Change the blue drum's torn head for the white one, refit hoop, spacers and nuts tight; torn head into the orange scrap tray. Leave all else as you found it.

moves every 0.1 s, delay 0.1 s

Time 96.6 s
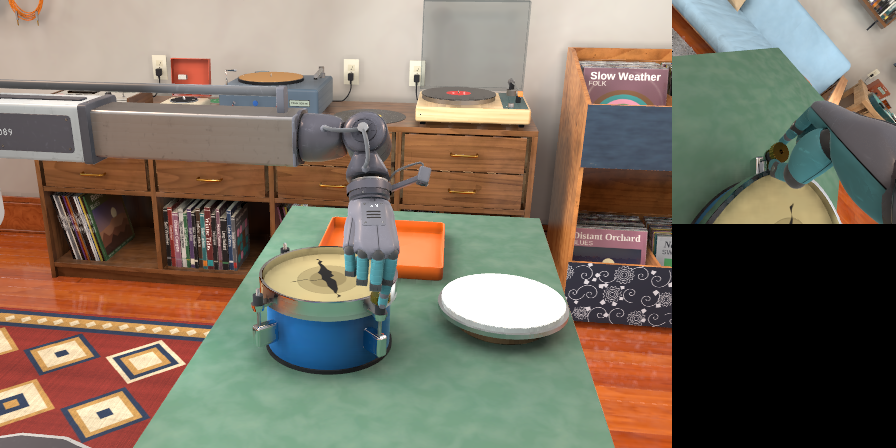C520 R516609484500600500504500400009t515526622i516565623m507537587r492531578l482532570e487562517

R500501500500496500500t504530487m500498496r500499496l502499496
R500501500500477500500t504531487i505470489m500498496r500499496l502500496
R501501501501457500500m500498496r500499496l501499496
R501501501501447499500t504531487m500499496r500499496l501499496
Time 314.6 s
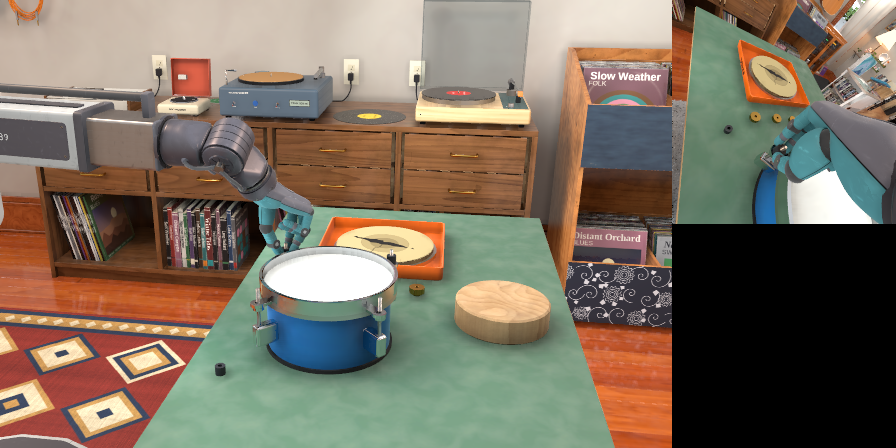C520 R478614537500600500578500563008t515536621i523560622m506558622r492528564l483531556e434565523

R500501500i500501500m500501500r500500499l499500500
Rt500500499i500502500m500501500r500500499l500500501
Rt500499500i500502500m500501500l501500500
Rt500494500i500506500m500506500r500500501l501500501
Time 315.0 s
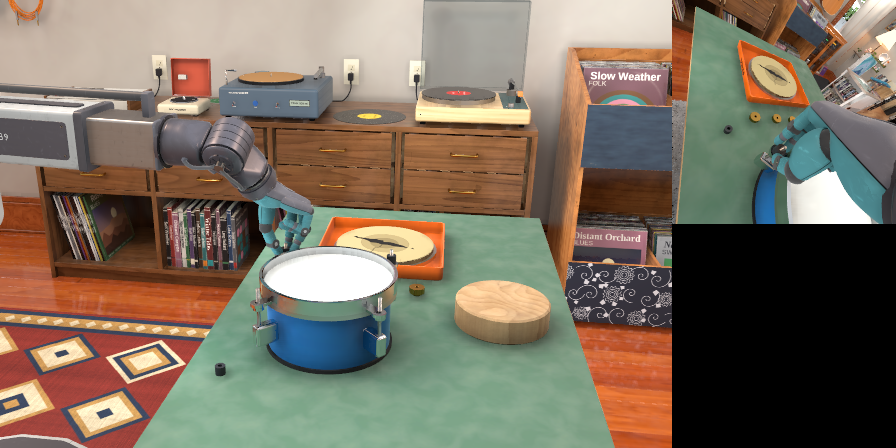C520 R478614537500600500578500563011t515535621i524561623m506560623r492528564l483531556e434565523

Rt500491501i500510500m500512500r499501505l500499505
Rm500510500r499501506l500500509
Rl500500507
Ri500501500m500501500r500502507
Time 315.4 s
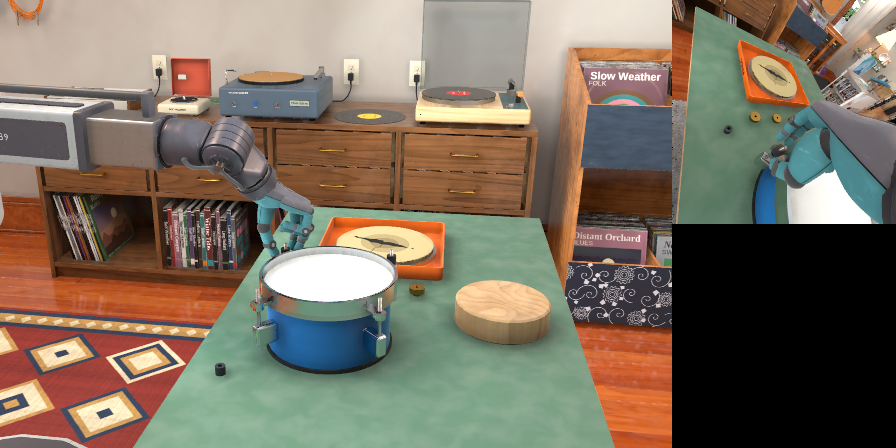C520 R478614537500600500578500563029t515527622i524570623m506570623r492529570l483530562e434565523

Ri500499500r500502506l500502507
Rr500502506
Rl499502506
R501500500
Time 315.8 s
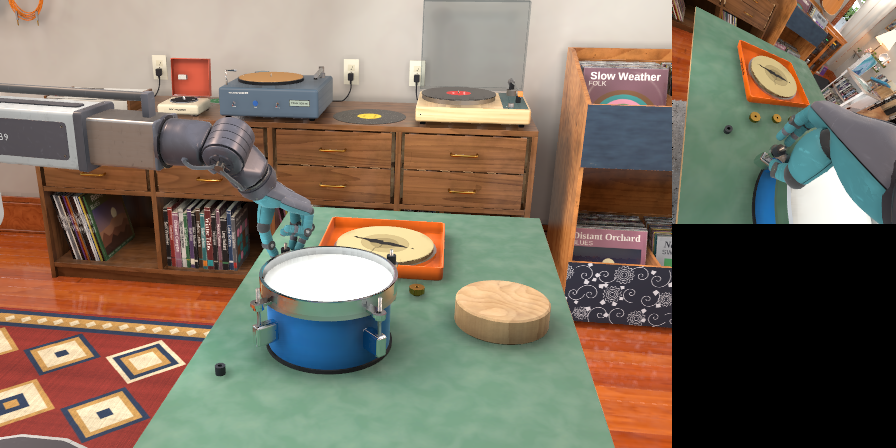C520 R478614537500600500578500563030t515525622i523570623m506570623r492531577l482532569e434565523

hold
R500496500
R500489500
R500480502500501500500t500502500i500499500m500498500
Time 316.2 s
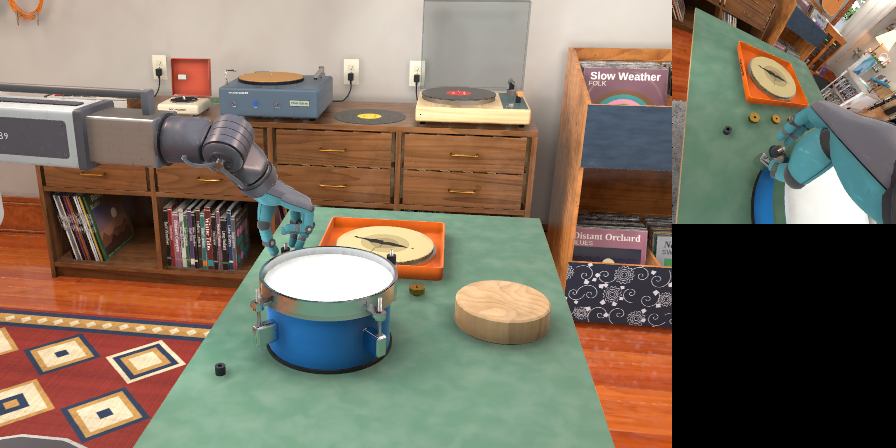C520 R478612537500600500578500563030t515525622i523570623m506570623r492532578l481532570e434564523

R499471506500502500500t501503499i500501500l501500500
R496464515500504500500t501508498i500498500m500496499r500499497l501499498
R492463526500506500500t500501500i500499500m500499500r500499500l501500500
R490473533500507500500t500501500i500501500m500499500
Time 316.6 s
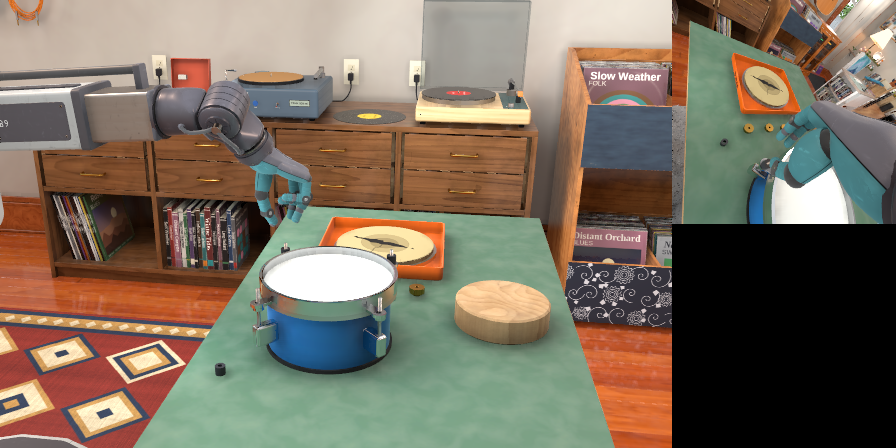C520 R477598542500600500581500559024t515530621i523569623m506568622r492531577l482532569e433554526

R490492534500508500500t500504500i500498500m500497500r500500498l501500499
R492515531500508500500t500498500i500499500m500501500r499500500l500500501
R494536523500509500500t500497501m500501500
R496550515500509500500r500500501
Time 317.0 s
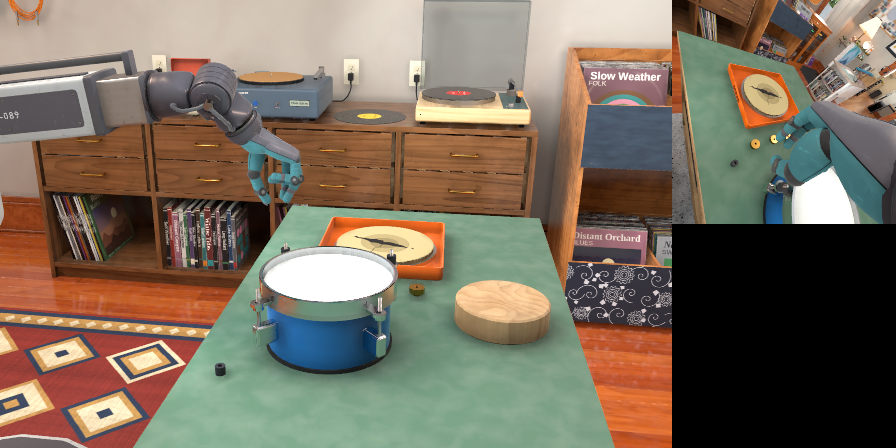C520 R473598555500600500587500549022t515531621i523568623m506567622r491531577l482532569e426550540

R497555509500509500500
R498553505500509500500
R499546503500507500500
R499538501500505500500
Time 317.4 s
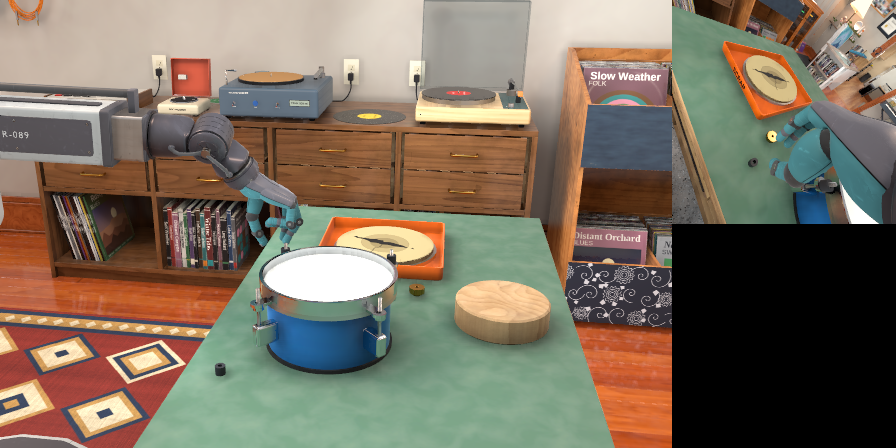C520 R471620559500600500593500537026t515527622i523568623m506568623r492531578l482532570e422568546

R500531500500504499500
R500521500500503499500
R500511500
R500503500
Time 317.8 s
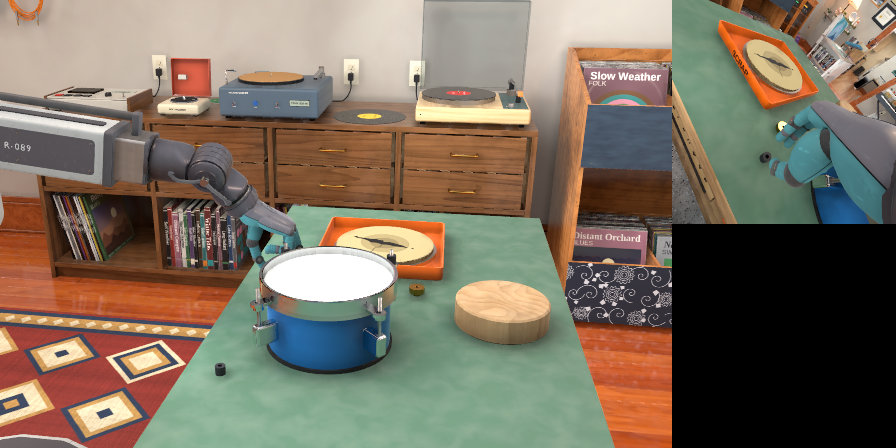C520 R471631559500600500595500532026t515527622i523568623m506568623r492531578l482532570e421578548

hold
hold
R500506500
R499512500
R499518501
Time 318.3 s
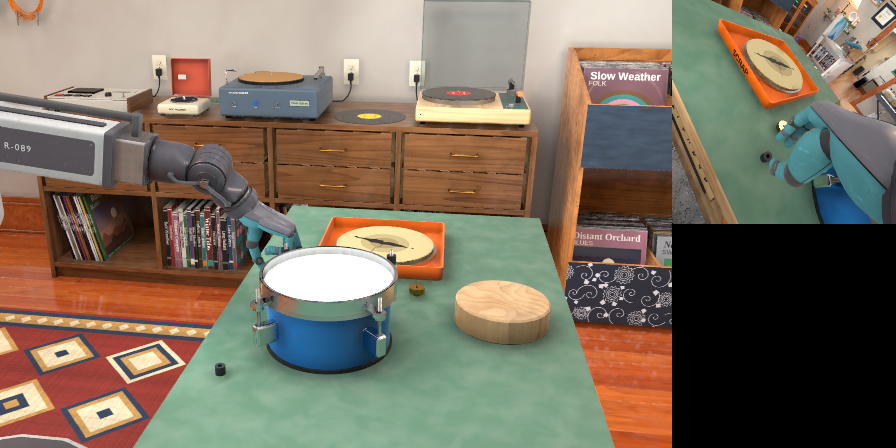C520 R471632559501600500595500532026t515527622i523568623m506568623r492531578l482532570e421579548

R499520501
R500517500
R500513500
R500508500
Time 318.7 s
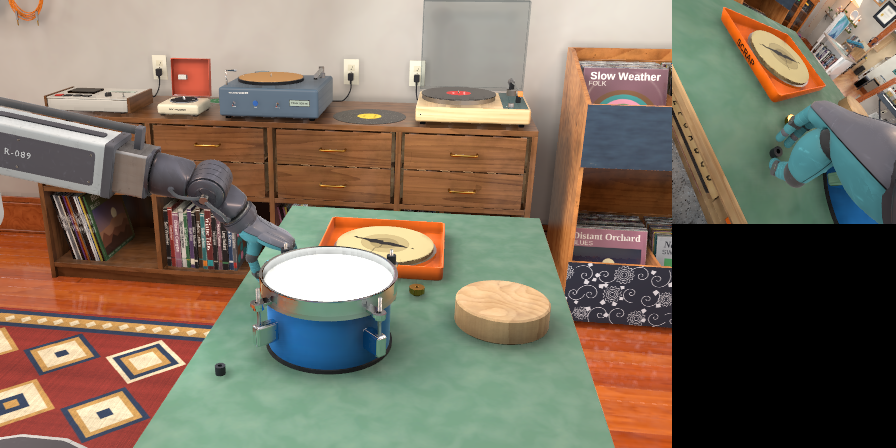C520 R471639559501600500595500532026t515527622i523568623m506568623r492531578l482532570e421585548

hold
hold
Rt500503500m500499500
Rt500506500i500497500m500496500
Ri500493500m500492500
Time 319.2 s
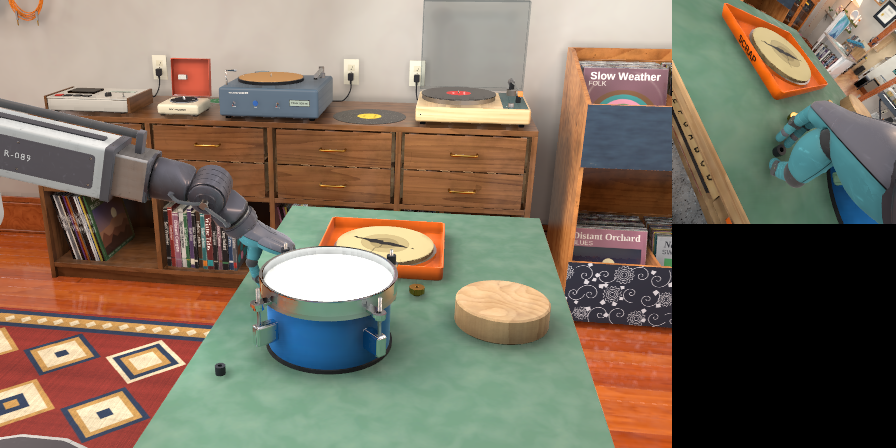C520 R471641559501600500595500532026t515528622i523568623m506568623r492531578l482532570e421586548

Rt500505500i500491499m500496500
Rt500505500i500496500m500496500
Ri500497500m500496501
Rm500496500
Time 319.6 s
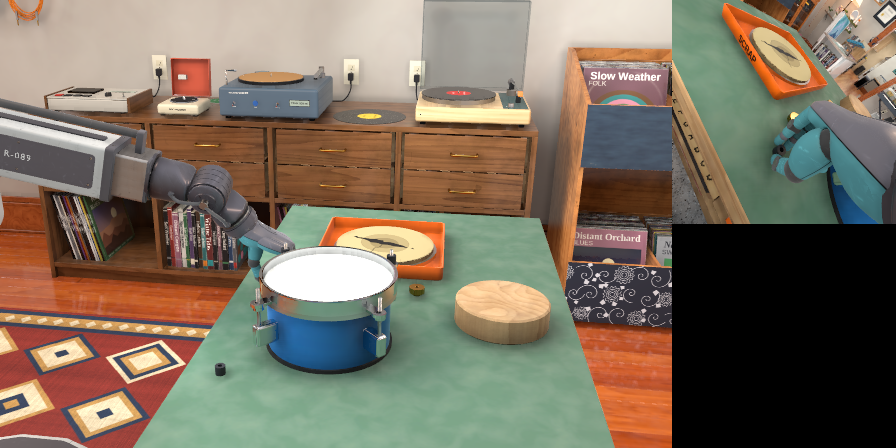C520 R471640559501600500595500532012t515534622i524560622m506562623r492531578l482532570e421586548

Rt499500500i500497500m501500500
Rt500505498i499500500m500499499r500500499
Rt501510496i499498500m500497498r500499496l501500497
Rm499495498l502499496
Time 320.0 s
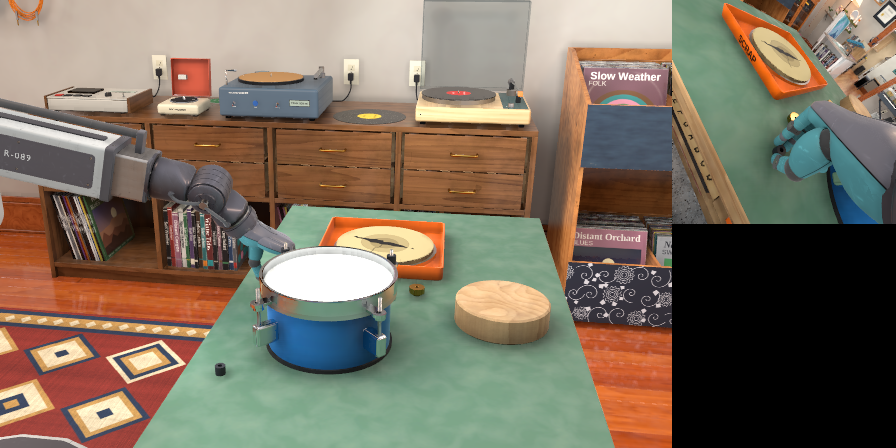C520 R471640559501600500595500532010t515535622i524559622m507561623r492531578l482532570e421586548

Ri500497499m500494498r500499496
Rt500507498i500496499r500499496l502499496
Rr500499496l501499496
Rr500499496
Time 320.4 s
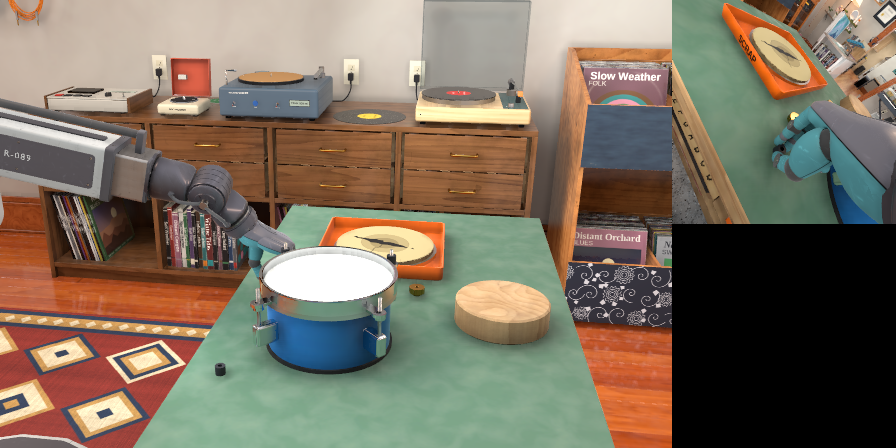C520 R471640559501600500595500532008t516537621i524560622m506560623r492530574l483531566e421586548

R501500500r500499496l501500496
R501492499i499497499r500499496
R501481499
R501470498r500499496l500500498
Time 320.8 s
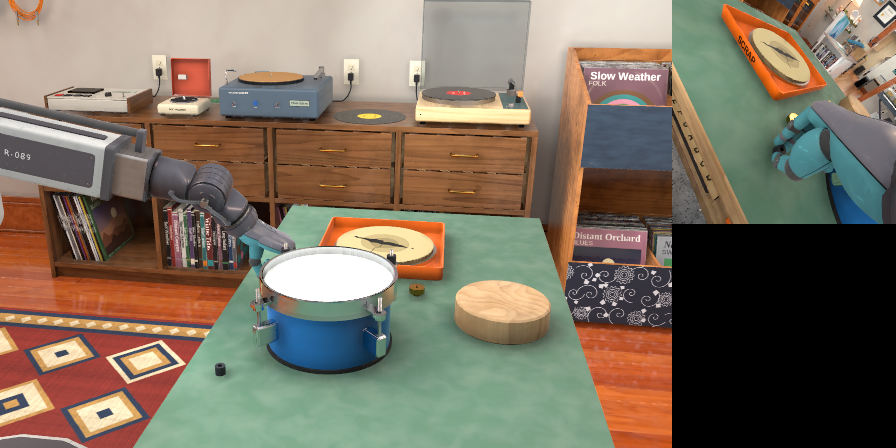C520 R471639559501600500595500532008t515537622i524559622m507560623r492529570l484530561e421585548

R503461497
R506453493
R509448487t501510496r500500497l500501499
R513449479t501511496i500496499m499494497l500501499
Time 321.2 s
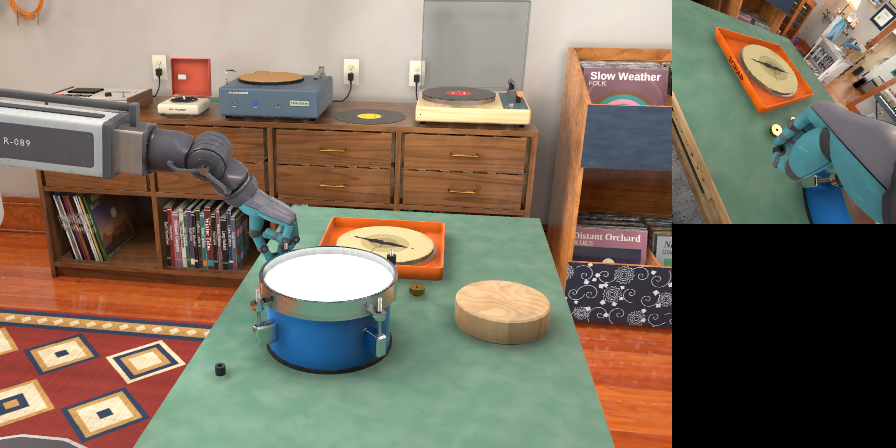C520 R472622558501600500595499532008t515537622i523560622m507560623r492528567l483530559e422572547

R518453472
R523460464i499495499m499493497r500501498
R526467458500500501500r500501498l501500500
R529476453m500494498
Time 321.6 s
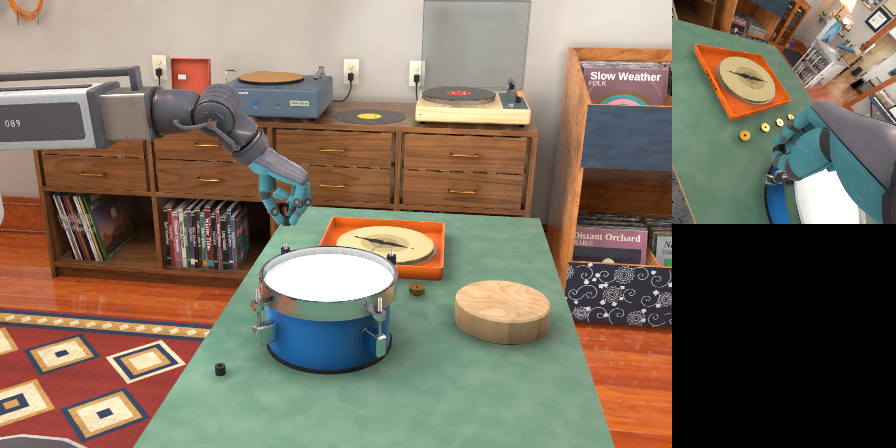C520 R479601546500600500595500532007t516538621i524560622m506559622r492528565l483531557e429555537

R531484451
R532491450
R531496449
R532500448
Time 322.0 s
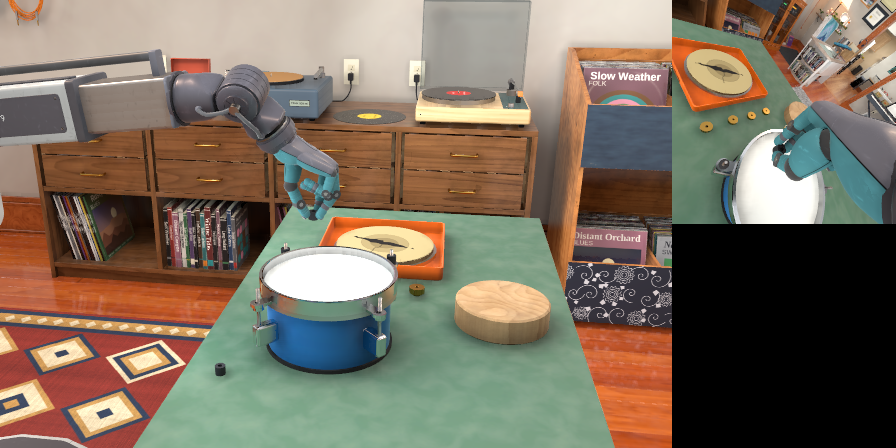C520 R492593526499600500595501532007t516538622i524560622m506559623r493529565l483531557e443548519

R531504449
R531508449
R531510449
R528513454
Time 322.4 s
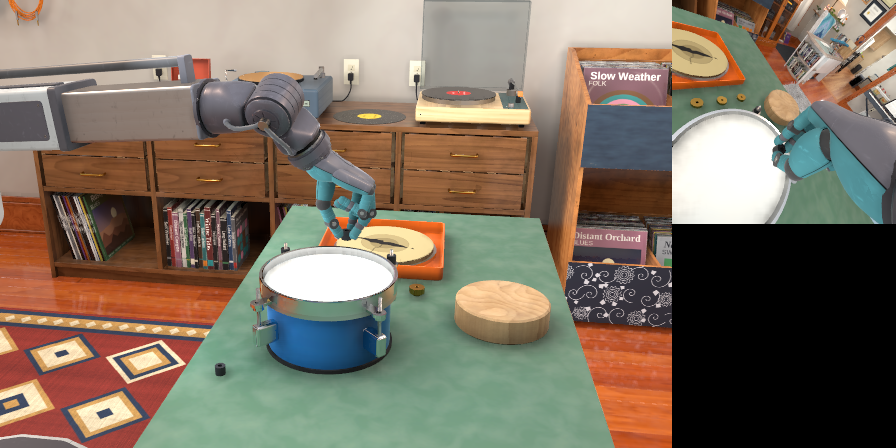C520 R505594503499600500595501532007t516538622i524560622m506558623r493529565l483531557e457548500

R524516462t499509497r499500498
R517517473
R510515483
R504510492
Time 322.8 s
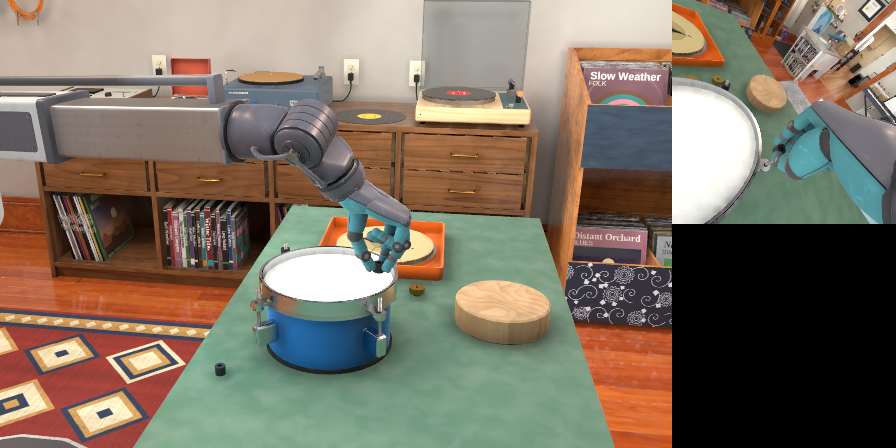C520 R515600487499600500595501532007t516538622i524560622m506558623r492529564l483531557e468553484

Rt499506498i499496499m500497498
hold
hold
hold
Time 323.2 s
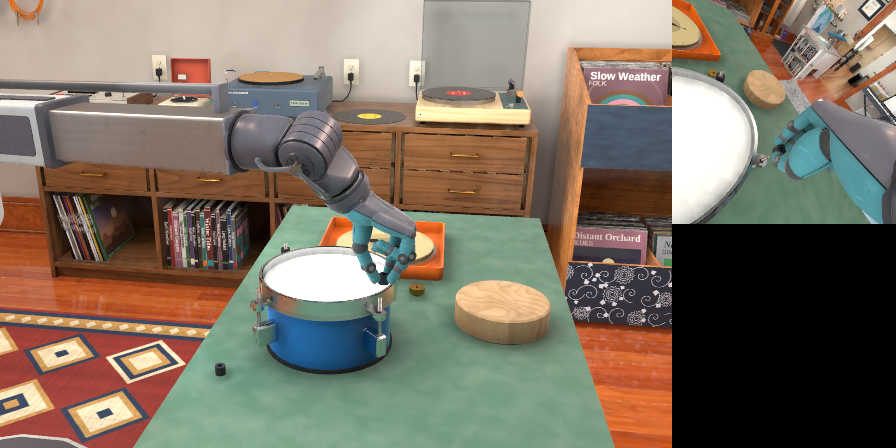C520 R516602484499600500595501532007t515537622i523560622m506559622r492529564l483531557e469555483

hold
R500503500
R499506500
R499507500
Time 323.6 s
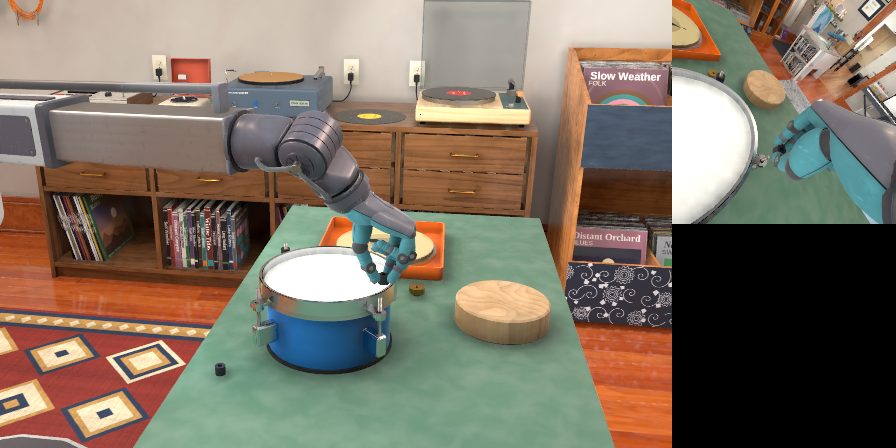C520 R516602484500600500595501532007t515537622i523560622m506559622r492529564l483531557e469555483

R499506500
R499506499
R499507499
R499507500
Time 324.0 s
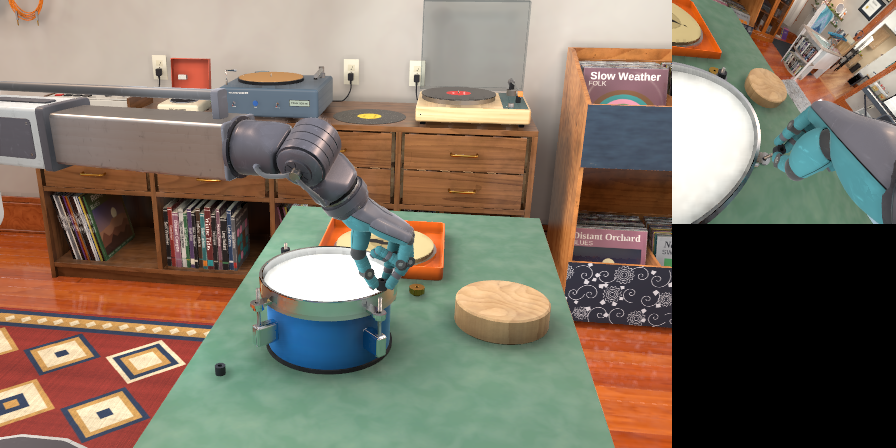C520 R516604484500600500595501532007t515537622i523560622m506559622r492529564l483531557e468557483

R500507501
R500507501
R500507500
R500506500
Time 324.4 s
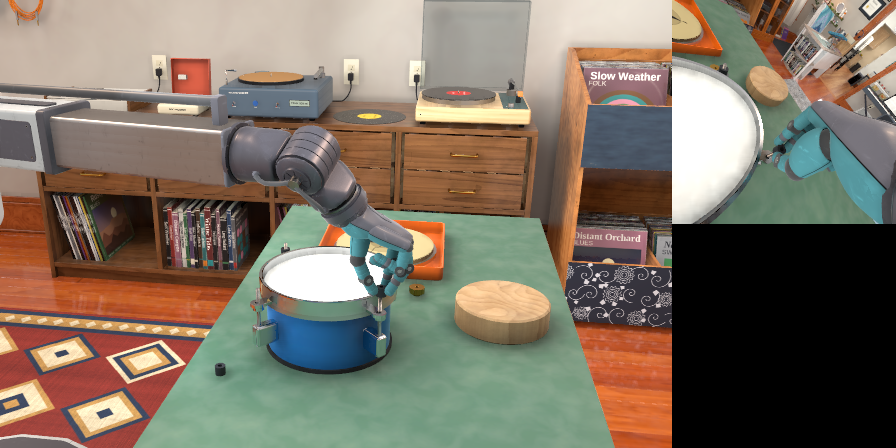C520 R516607484500600500595501532007t515537622i523560622m506559622r492529564l483531557e468559483

R500506500
R500506501
R500506500
R501506500
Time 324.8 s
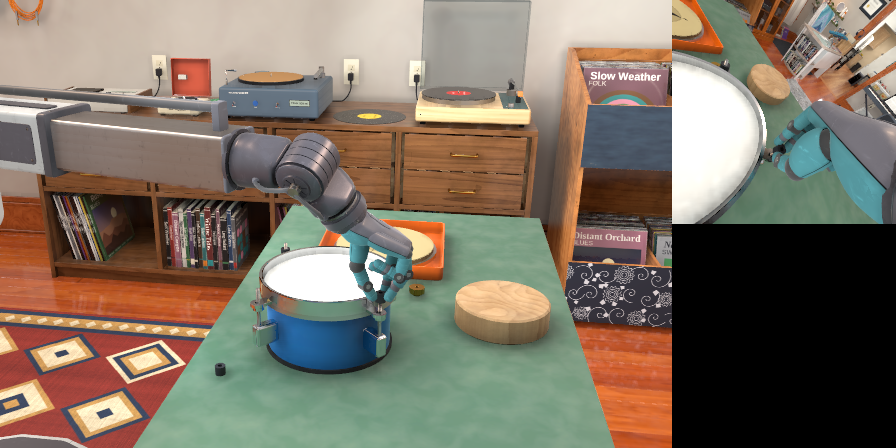C520 R515609484499600500595501532007t515537622i523560622m506559622r492529564l483531557e468561483

R501507500
R500507500
R500507500
R500507500
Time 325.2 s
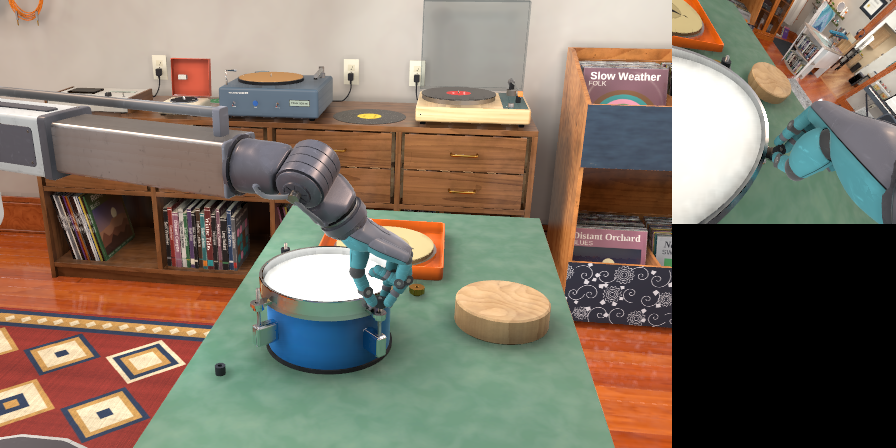C520 R516611484500600500595501532007t515537622i523560622m506559622r492529564l483531557e468563483

R501506501m501498499r500501499l500500501
R500504500
R500502500
hold
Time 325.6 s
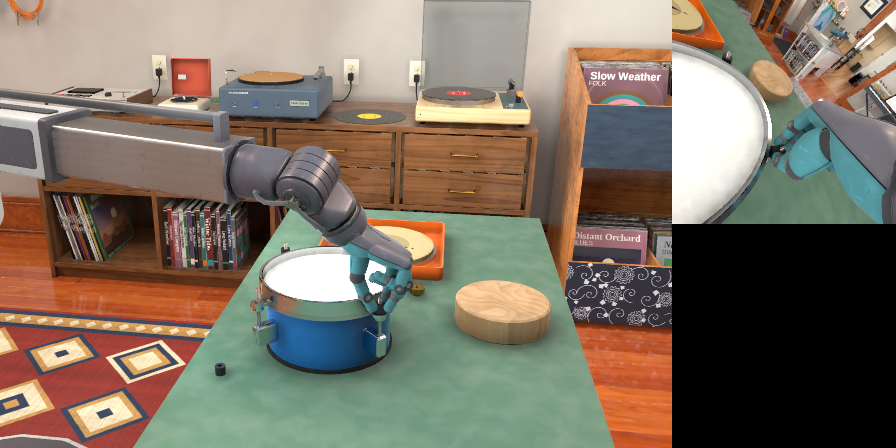C520 R516613484500600500595501532007t515537622i523559622m506559622r492529564l483531557e468565483

hold
Rt500503499i500498500m500498500
Rt500501500i499500500m499500500r500499500
Rt500499500i500501500m500501500r500499500
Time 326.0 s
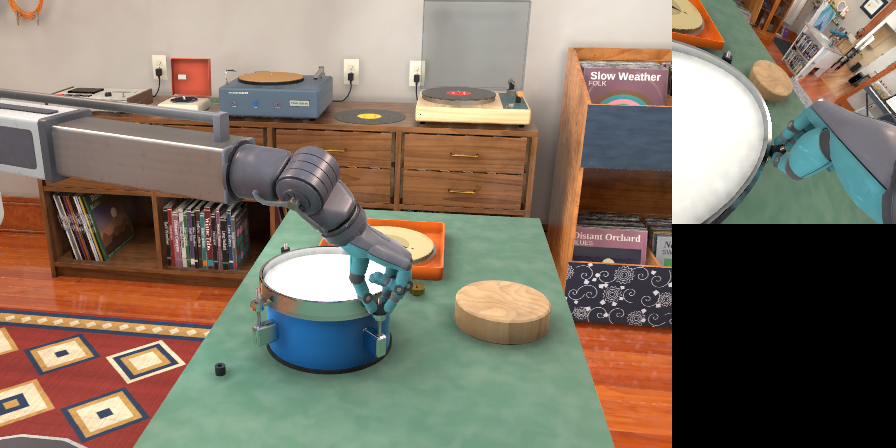C520 R516613484500600500595501532008t515537622i524560622m506559623r492529564l483531557e468565483

Rt500499500r500500499
Rt500499500i500501500m501501500r500501500
Rt500499500i500502500m500502500
Rt500495500i500506500m500506500l500500501
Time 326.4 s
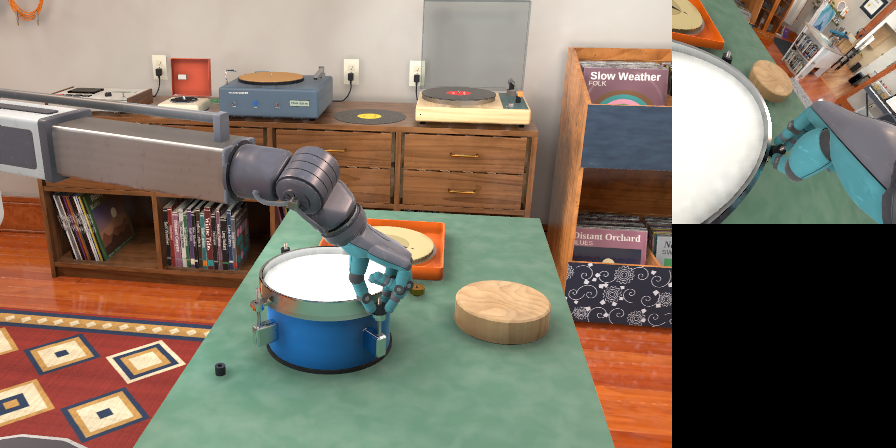C520 R516613484500600500595501532011t515535622i523561623m507561623r492529565l483531557e468565483

Rt500490500i500511500m500510500r499500506l500501504
Ri500509500m500508500r499501507l500500508
Ri500505500m500504500l500501510
Rl500500506
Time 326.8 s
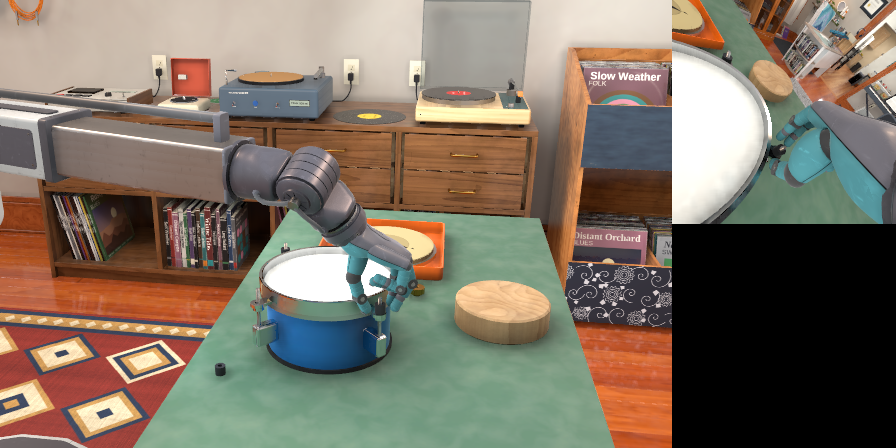C520 R516613484500600500595501532029t515526622i523571623m507570623r492530571l482531562e468565483

Ri500499500r500501503
Rr500501503l500501502
Rl500501502
R500500500r500500502l500501502
Rr500500502l500501502
R500495500
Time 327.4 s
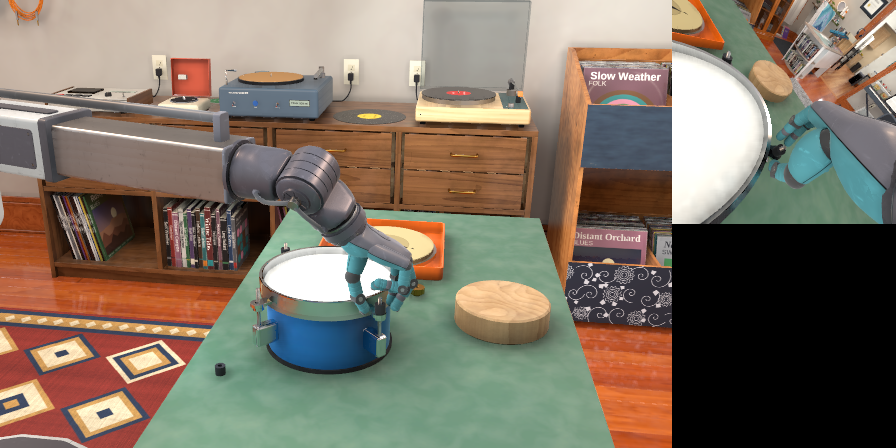C520 R515613484500600500595501532030t515525622i523570623m506570623r492531576l482532568e468565483

R501487501l500500502
R497477501500503500500t500502499i500498500m500498500r500500501l500500502
R490467500500507500500t501505499i500499500m500499500r499500500l501500501
R478459500500512500500t500502500l501500501
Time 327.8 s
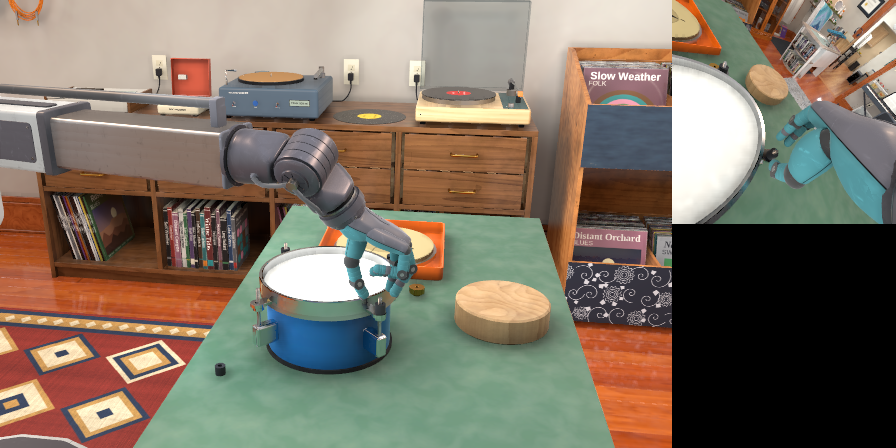C520 R515606484500600500596500529029t515526622i523569623m506569623r492531578l482532570e467560483

R466457501500517500500t500501500
R456460502500521500500t500505499i500498500m500497500r500499498l501500499
R450466502500523500500t500501500i500501500m500501500r501500500l500500501
R445476502500524501500t500499500i500499500m500499500
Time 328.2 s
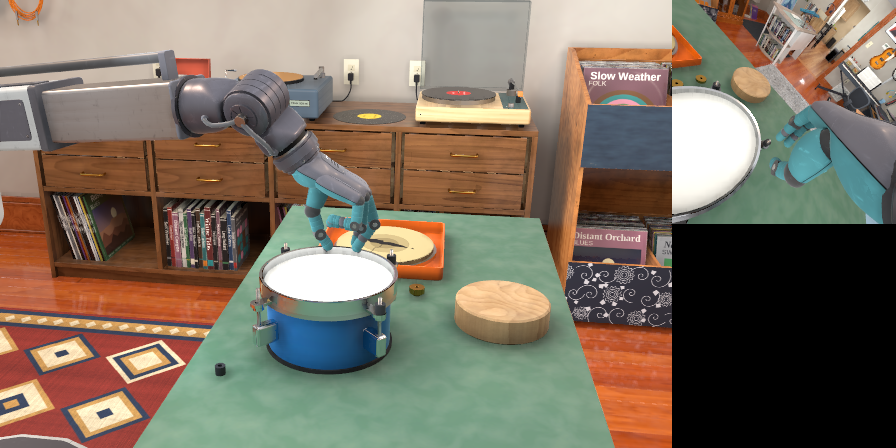C520 R499588484500600500600500503024t515530621i523568623m506568623r491531578l482532570e452544489

R442489502500525501500m500501500
R442505501500526501500
R445523501500526501500
R453539502499526501500r499500500
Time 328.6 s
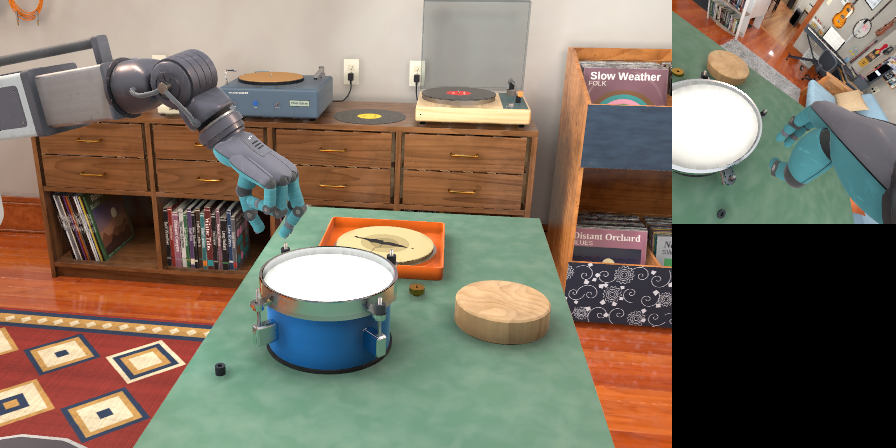C520 R474585485501600501594499466026t515528622i523568623m506568623r492531578l482532571e427540500

R463550502499526501500
R473557501500525501500
R480561500500524501500
R487559501499521501500
